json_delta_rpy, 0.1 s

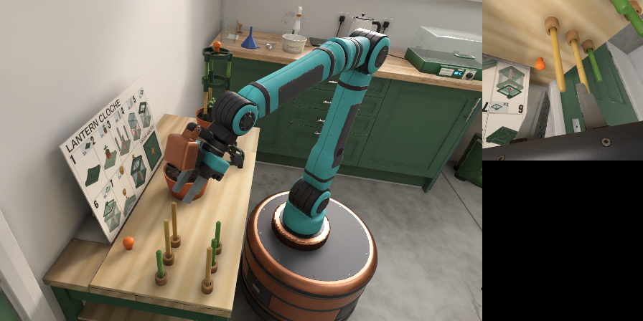R 453 475 180, 41 49 -77, -77 64 0, 36. Camera 282 994 675, 7 -81 -58, -98 -15 10

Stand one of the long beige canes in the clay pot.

{"arm": {"position": {"x": 3.7, "y": 4.4, "z": -6.4}}}
